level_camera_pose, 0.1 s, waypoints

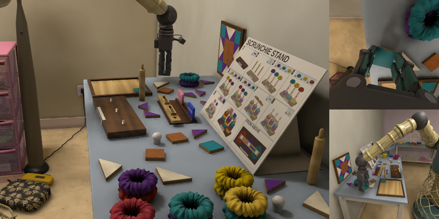R 15 422 1595, 0 100 0, -7 0 -100, 49. Base. Camera 474, 1 36 93, 100 -3 0
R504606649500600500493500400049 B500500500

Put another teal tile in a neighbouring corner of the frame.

R492600644500600500506500400047
